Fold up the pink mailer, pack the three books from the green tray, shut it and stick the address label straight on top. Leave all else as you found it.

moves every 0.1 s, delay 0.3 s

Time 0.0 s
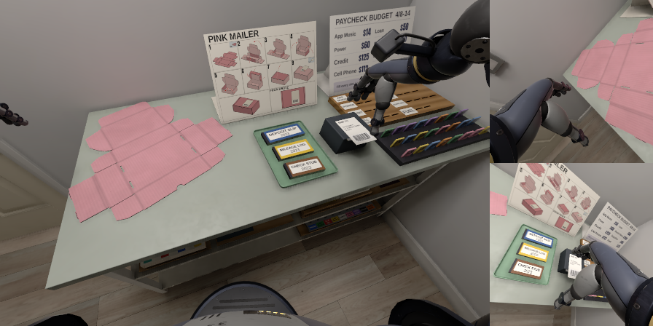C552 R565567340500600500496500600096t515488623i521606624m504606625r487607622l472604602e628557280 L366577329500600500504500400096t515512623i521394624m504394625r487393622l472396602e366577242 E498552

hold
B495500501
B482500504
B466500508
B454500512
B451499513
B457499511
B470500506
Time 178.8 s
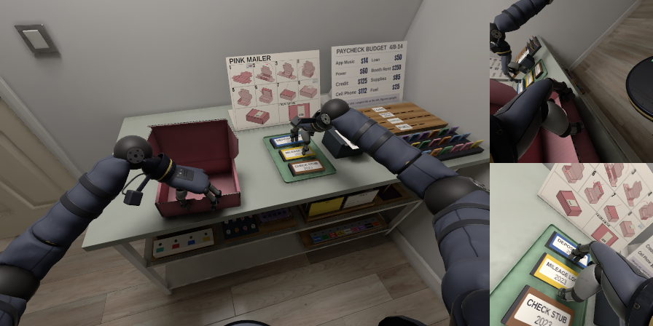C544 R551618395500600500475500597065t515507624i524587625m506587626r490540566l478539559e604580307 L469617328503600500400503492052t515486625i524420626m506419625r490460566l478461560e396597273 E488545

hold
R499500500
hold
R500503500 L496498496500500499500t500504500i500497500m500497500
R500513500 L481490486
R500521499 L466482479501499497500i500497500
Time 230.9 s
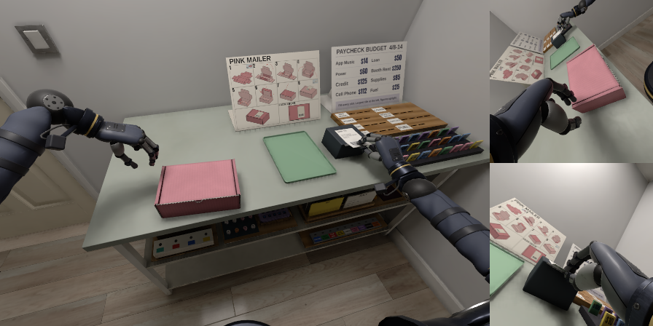C544 R603610387479549584488413548000t515540623i523552624m507552625r490540562l479540556e624596258 L427598352507600503405507468031t515476624i524430625m506430625r490460566l479461559e383574273 E488545

R502487495
R502478492 L500499499
R502471491499500499500r499501499l500501498
R502468491498500499500
R499466491
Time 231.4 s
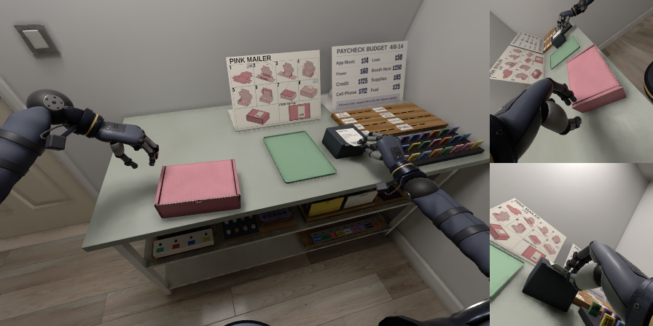C545 R603609386479550584488413548000t515541623i523552624m504551625r490540558l479541553e625595256 L427598352507600502405507468031t515476624i524430625m506430625r490460566l479461559e383574273 E488545

R485471489499500500500t502517493i498491496m501491495r500501499
R470478487
R457489487500501500500
R450496488501501500500
R447500489502501500500
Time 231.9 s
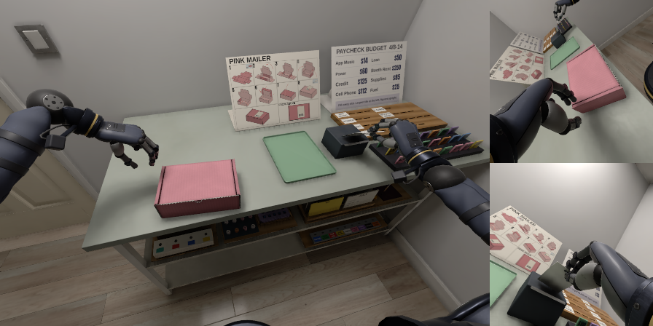C544 R601592381480552583488415550000t515541623i523552624m504550625r490542557l478542551e629588251 L427598352507600502405507468031t515476624i524430625m506430625r490460566l479461559e382574273 E488545

R446500489502501501500
R446500488502501501500
R446501488
R447501488502500500500e453531504
R447500489502501500500e450528503
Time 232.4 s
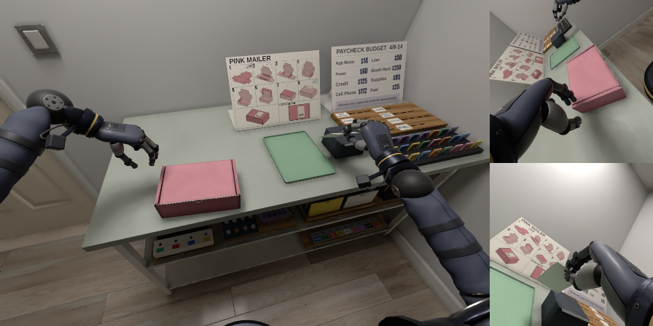C544 R576589374481551584489414549000t515541623i523552624m506550625r490542556l478542551e612612250 L427598352506600502405507468031t515476624i524430625m506430625r490460566l479461559e382574273 E488545

R447501489502501501500
R446501488
R446500488501500500500e448516498
R447500489502501500500e456510498
R447501489t500517493r500501499e464506498
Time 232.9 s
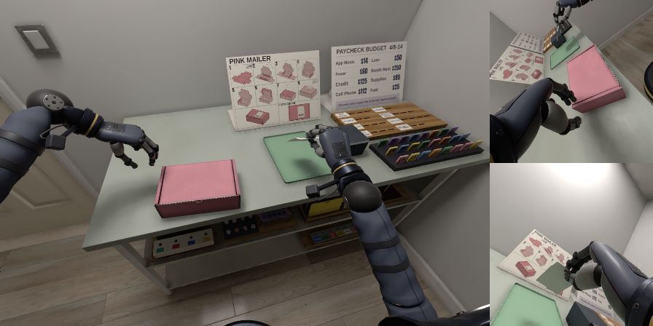C544 R547590368483548586490412547000t515541623i523552624m506550625r490542556l478542551e584629252 L427598352506600502405507468031t515476624i524430625m506430625r490460566l479461559e382574273 E488545

R447501488501501501500e467504498
R447501488502501500500e469502499
R447501489502501500500e470501500
R447500489e473499503
R447500488501500500500e477498507
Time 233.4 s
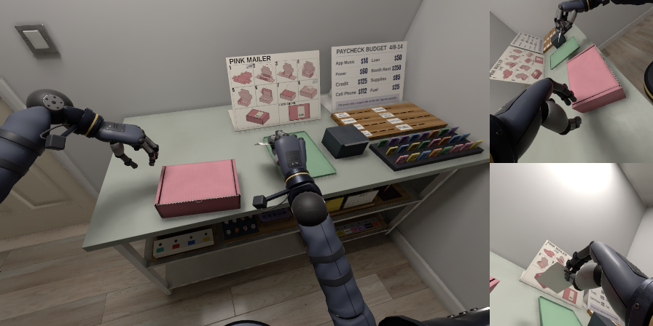C544 R518590362484545588492411545000t515541623i523552624m506550625r490543556l478542551e560634251 L427598352507600502405507468031t515476624i524430625m506430625r490460566l479461559e382574273 E488545

R447501488502500500500e481498512
R447501489502501501500e484497519
R447500489502501501500e486495526
R451500489e487493529
R470501493501500500500e492495520
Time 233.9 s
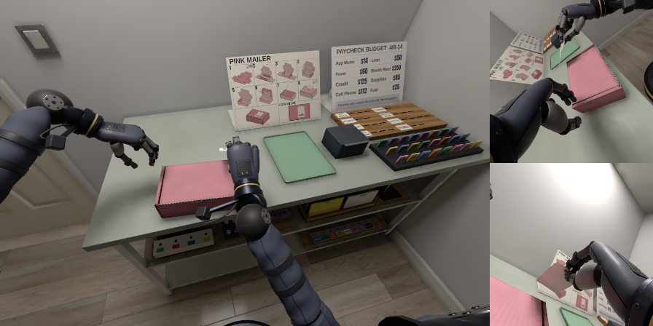C544 R489590355485543589493410542000t515541623i523552624m506550625r490543556l478542551e546634253 L427598352507600502405507468031t515476624i524430625m506430625r490460566l479461559e382574273 E488545

R490500498e497498508
Re500499501
hold
R501501499t501521490i497489495m499490494
R501503493500499498500t502528486i496485493m499486492e510501504
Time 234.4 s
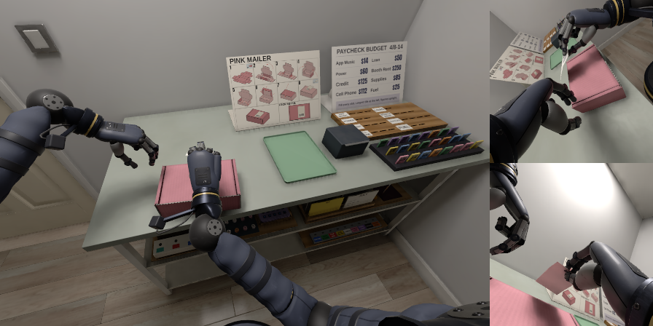C544 R470590351486540591494408540000t515541623i523552624m506550625r490543556l478542551e541632263 L427598352507600502405507468031t515476624i524430625m506430625r490460566l479461559e383574273 E488545

R503505487500498497500t503529485m500485491e520501509
R504506485500497497500i498484492e523501511
R503508487500497497500t503528485i499483492e521500510
R502510492m499486492e514500505
R501511497e508500499 L503500501
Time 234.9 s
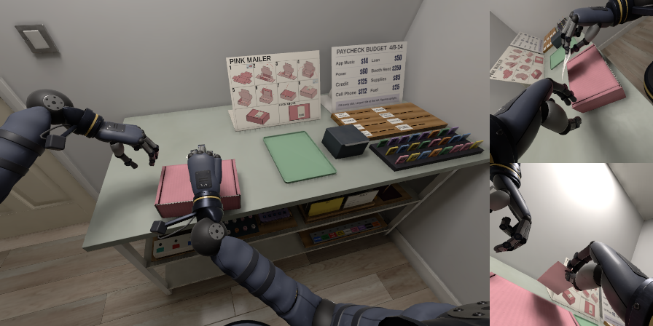C544 R470591348486540590491409540000t514542623i520552625m505550625r490543556l478542551e545632265 L427598352507600502405507468031t515476624i524430625m506430625r490460566l479461559e383574273 E488545

R500512497 L520501504500501501500
R501513495501500500500 L538502507500502501500
R502514493502500500500 L548502509500502501500e519499522
R502514492502500500500 L549502510500502502500e521497522
R501515492502500500500 L548502510500503502500
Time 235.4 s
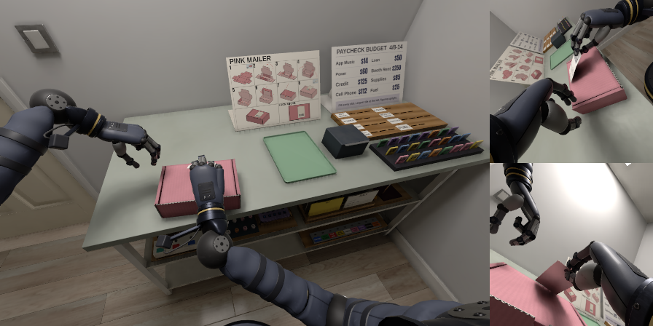C544 R471596344484541590488409539000t516542623i522552625m506550625r490543556l478542551e552632266 L430599352506600502405507469031t515476624i524430625m506430625r490460566l479461559e384575275 E488545

R501515493t500527486i497484492 L547503509500503502500
R501510496 L546504509499502501500
L543507509500502501500
L529517505
L513525501
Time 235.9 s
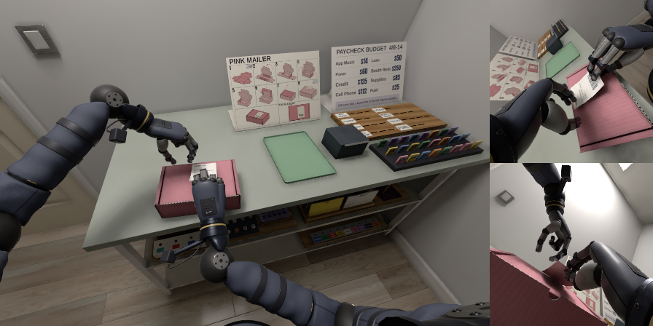C544 R472603341484538591488408536000t516542623i522552625m506550625r490543556l478542551e556633263 L453600357503600501404504473031t515476624i524430625m506430625r490460566l479461559e396574286 E488545

L503522500500500500500
L500513500
L500509500
Rt500521490i498488494m499489493 L500510499
Rt500507498i500496499m500496498 L500510500
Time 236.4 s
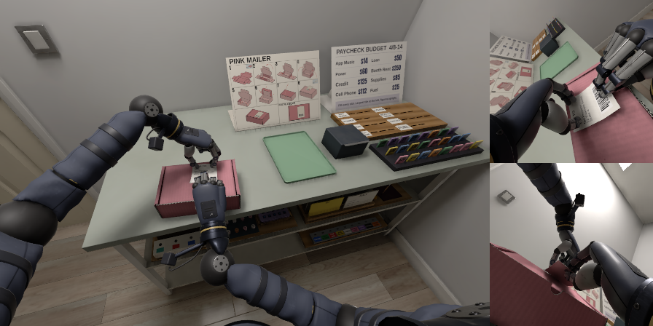C544 R472605340484538591488408536000t515542623i522552625m506550625r490543556l478542551e556633262 L469609360502600501403502475031t515476624i524430625m506430625r490460566l479461559e405578291 E488545

Rt500499500i500501500m500501500 L499510500
Rt500498500i500502500m500502500
Rt500497500i500504500m500503500
Rt500496500i500505500m500504500
Rt499488500i501511500m500513500r500498504l500498504 Lt500496500i500502500m500502500r500500499
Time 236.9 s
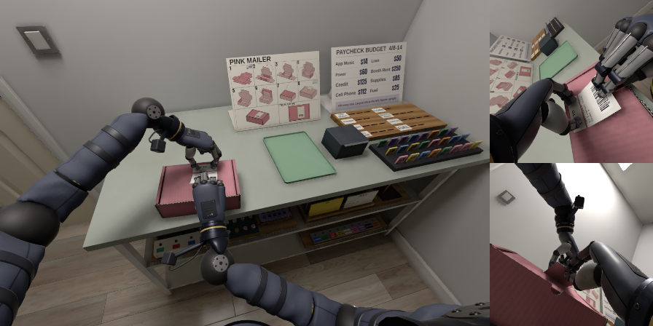C544 R472605340484538591488408536000t516540623i522552625m506551626r490543556l478542551e556633263 L469610361501600501403501475031t515477624i524430625m506430625r490460566l479461559e405579291 E488545

Rt499487501r500499503l500499503 Lt500492499i500504499m500504499r500500497l500500497
Rt499487500i501507501r500498507l501498506
Rt498491500i501503501r500499504l501499503 Lr500500497
Rl500500502 Lt500502501i500496501m500497501r500500502l500500502
Rr500500502l500500502 Li500496501r500500502l500500502
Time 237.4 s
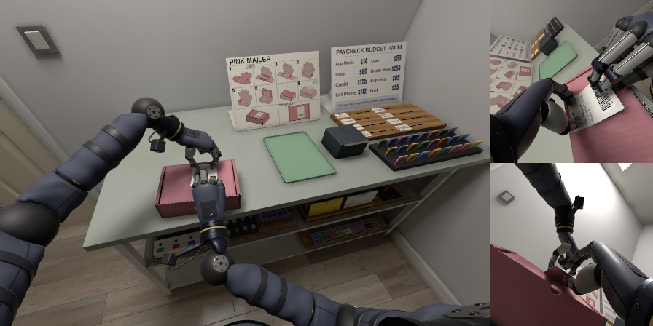C544 R472605340484538591488408536014t516532624i522561625m506560625r490542558l478540553e556633263 L468610361501600501403501475030t515476624i524431625m506431625r490460565l479461559e405579291 E488545

Rt498500500r500500502
Rt498501500r500500502 Lt499502501r500500502l500500501
R500501501500500500500t498503501r500500502l500500502
Lr500500501
Rt499503500
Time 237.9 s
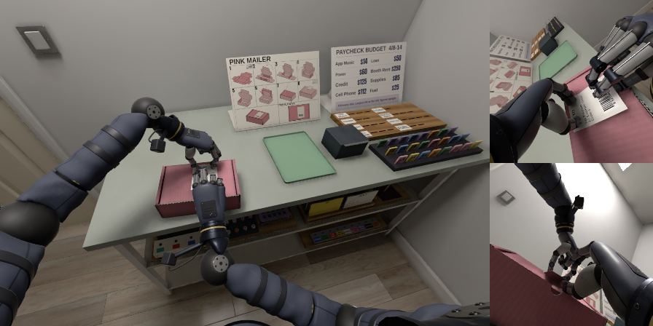C544 R472605340484538591488408536029t516521624i523566626m506566625r490540563l478539557e556633263 L468610360501600501403501475030t515476624i524431625m506431625r490460565l479461558e405579291 E488545

Rt499503500
Rt499503500
R500500497498500500500
R501500493497500499500
R501499490496500499500t500501499
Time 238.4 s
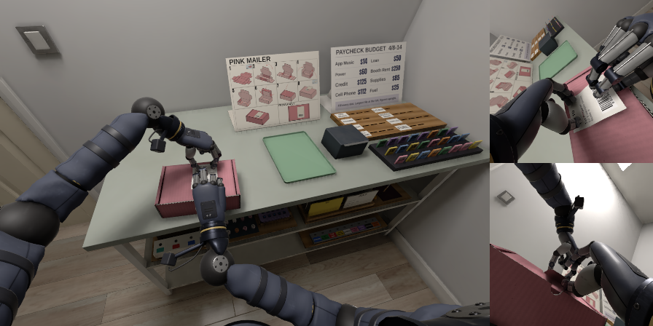C544 R472605340484537591488407536025t514525625i523566626m506566625r490540566l478539560e556633263 L469610361501600501403501475031t515476624i524430625m506430625r490460566l479461559e405579291 E488545

R501499490495500499500t501502500
R501500491495500500500t501501500
R501500491496500499500
R501501491496501499500 Lt500502500
R502501490496501499500
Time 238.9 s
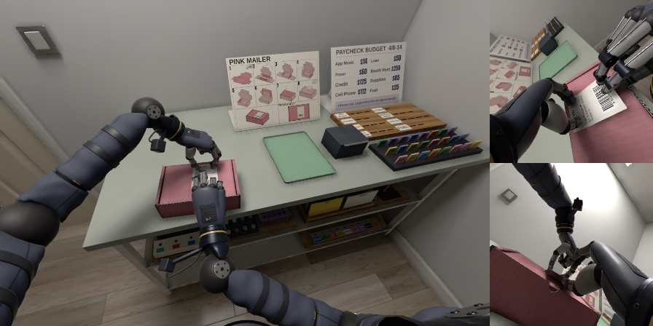C544 R472605336485543589487410541023t514527624i523566626m506566625r490540566l478539560e556634259 L469610361501600501403501475031t515476624i524430625m506430625r490460566l479461559e405579291 E488545

R502499487496500499500
R502499484496500499500 Lt499502501
R502498481497500500500e500502489
R502498482497500500500e501501489 Le497502498
R502499490e500501493
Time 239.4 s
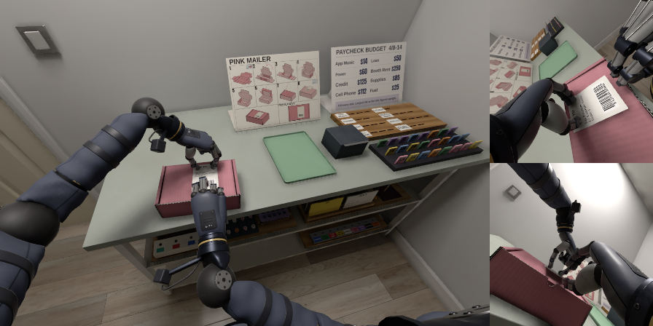C544 R473605329486549586486413548023t515528625i523566626m506566625r490540566l478539560e555635253 L469610360501600501403501475031t515476624i524430625m506430625r490460566l479461559e405579291 E488545

Re500500497
R500502501
hold
R502501502500499500500t500497500i500504500m500504500 L499509500
R515501503499493500500t500488500i500512500m500512500 L499502500
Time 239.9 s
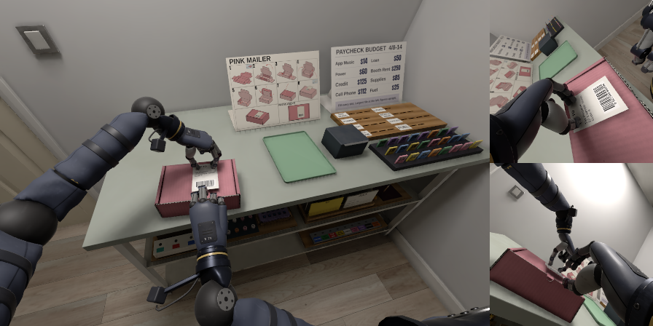C544 R474604322486553584486415551023t515528625i523566626m506566625r490540566l478539560e555635249 L469609361501600501403501475031t515476624i524430625m506430625r490460566l479461559e404578292 E488545

R529501504498486501500t500480500i500520500m500520500 L499495498
R537500504498483502500t500475500i500524500m500524500 L501491491t500503501
R538498503498483502500t501477500i500526500m500526500e575478519 L503491482t501500500
R537498503498483501500t501480498i500520498m500521499 L503498478
R536498506498483500500t500487498m500513499 L501505480t501498499
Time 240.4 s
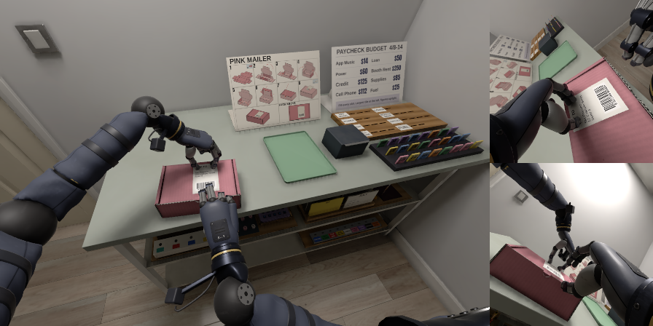C545 R480604322478554581481416551045t515517625i523577626m506577626r490540566l478539560e567634250 L469609359501600501403501475032t514477625i524430625m506430625r490460566l479461559e405577291 E488545

R535496511497483499500t500493498 L501511488
R534493516495483497500 L501513495
R532491521494484495500 L501509499
R530490525494484494500 L500505500
R529489528494485494500 L500499499
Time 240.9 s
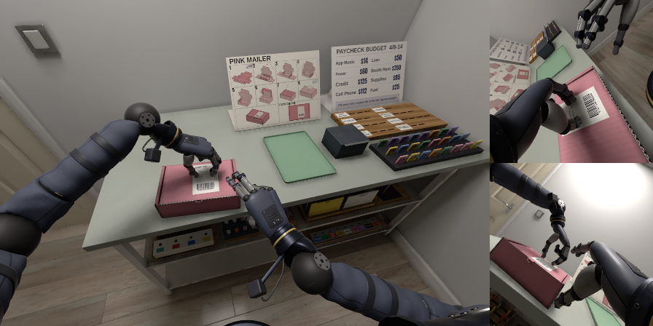C544 R499603325453557567466418546096t515489623i523605624m507606625r490540566l478539560e606615261 L470609351501600501403502475031t515476624i524430625m506430625r490460566l479461559e399580286 E488545

R527489527494486494500 L500492498
R520491519496490495500 L500491496
R513494511498494497500 L500495494
R508497506498496498500 L500499493
R506498506498496498500 L500499494
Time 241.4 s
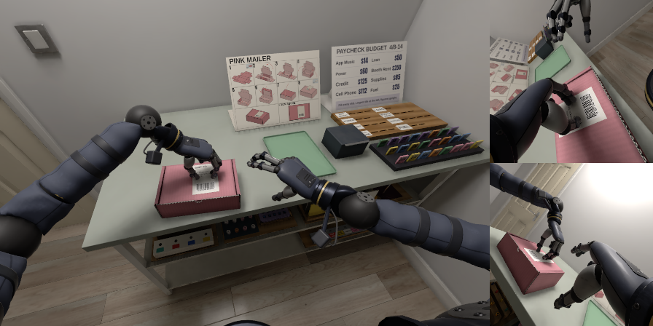C545 R513599335443567547447426542096t515488623i523605624m506607625r490540566l478539560e628578273 L470609350501600501403501475031t515476624i524430625m506430625r490460566l479461559e399580286 E488545

R507497507499496498500 L501499494
R507497507499496499500 L501500494
R507497507498496499500 L501500494
R507497506498497498500 L501500493
R505498504 L502503489
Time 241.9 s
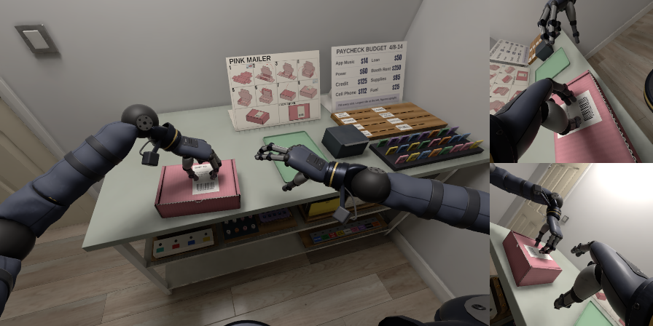C544 R519596341442572538439431539096t515488623i523605624m506607625r490540566l478539560e631566275 L470607347501600501403502475031t515476624i524430625m506430625r490460566l479461559e397580285 E488545

L502507487
L501511491
L500511497
L500507499
L499499500
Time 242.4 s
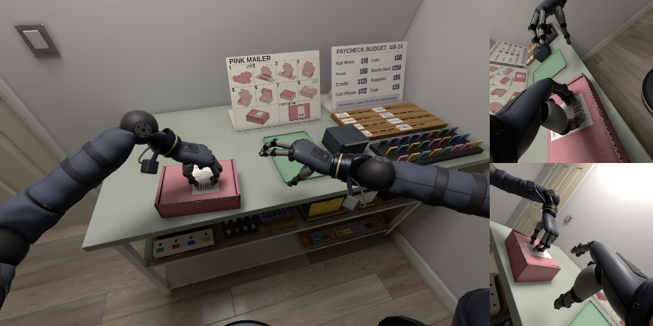C544 R523595343442575533435433537096t515488623i523605624m506607625r490540566l478539560e631559277 L471608342501600501403502475031t515476624i524430625m506430625r490460566l479461559e395582282 E488545

L497481500e496488503
L490464499500498499500t500508501i500493500m500493500
L473465496501494499500t500516500i500485500m500485500
L458477494501490498500t500522500i500478500m500478500
R499499500 L451485494500489498500t500525500i500475500m500475500
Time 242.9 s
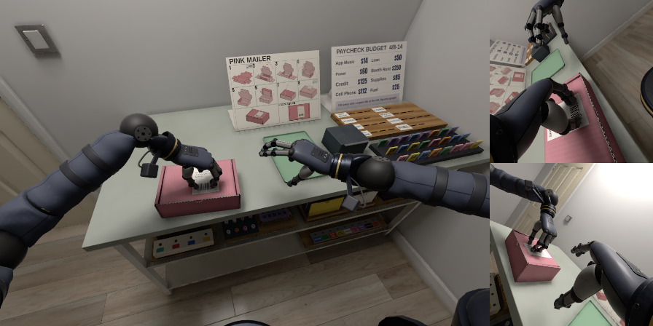C545 R522595343442575533435433537096t515488623i523605624m506607625r490540566l478539560e631559277 L471607341501600501403501475031t515476624i524430625m506430625r490460566l479461559e394581282 E488545

L450488494500489498500t500521499i500481500m500478500
L450489494500489498500t500514498
L450489493501489499500i500495499
L450489493501490499500
L450489494500490498500e481489469
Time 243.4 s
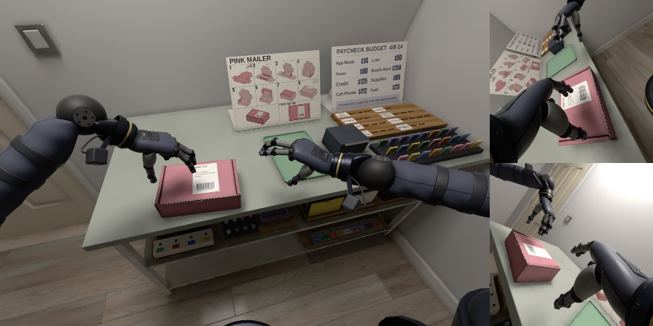C544 R523594344442574533435433537096t515488623i523605624m506607625r490540566l478539560e631559277 L450594338504600503409505460092t515506625i524399626m506400626r490460566l479461559e381575271 E488545

L451488494500489498500e483487469
L457490495501490499500
L475495497
hold
hold
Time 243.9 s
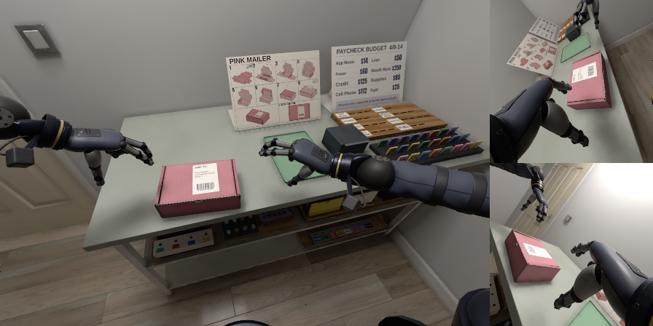C544 R522595343442575533435433537096t515488623i523605624m506607625r490540566l478539560e631559277 L423588335507600505419508442096t515512623i524394624m506394625r490460566l479461559e370570253 E488545

L501500500
hold
L500499499500499500500
hold
hold
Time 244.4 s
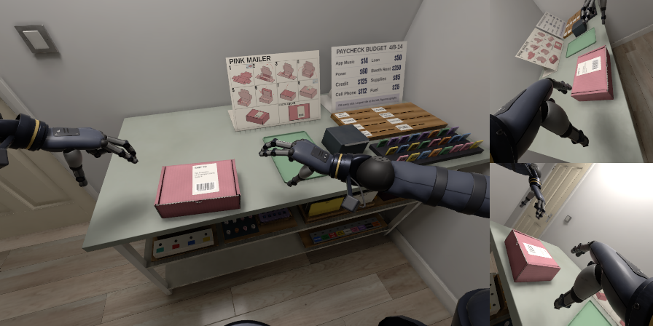C545 R522595343442575533435433537096t515488623i523605624m506607625r490540566l478539560e631559277 L417587334507600506422509439096t515512623i524394624m506394625r490460566l479461559e368569249 E488545

hold
L500500500
hold
hold
hold
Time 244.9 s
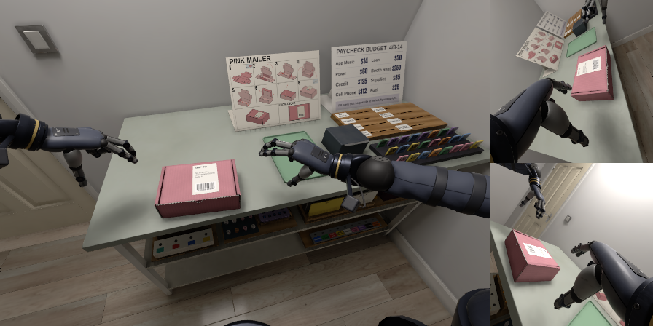C544 R522595343442574533435433537096t515488623i523605624m506607625r490540566l478539560e631559277 L417587334507600506422509438096t515512623i524394624m506394625r490460566l479461559e368569249 E488545

hold
hold
hold
hold
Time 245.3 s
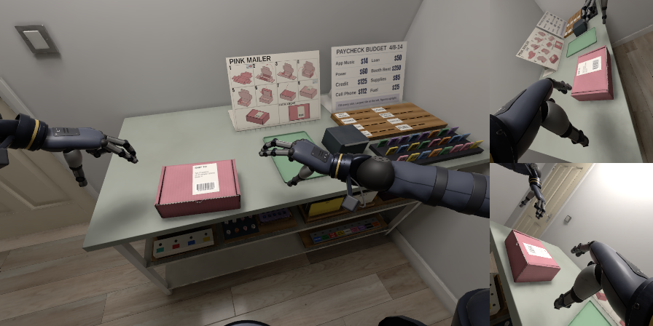C544 R522595343442574533435433537096t515488623i523605624m506607625r490540566l478539560e631559277 L417587334507600506422509438096t515512623i524394624m506394625r490460566l479461559e368569249 E488545

hold
hold
hold
hold
hold
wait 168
done
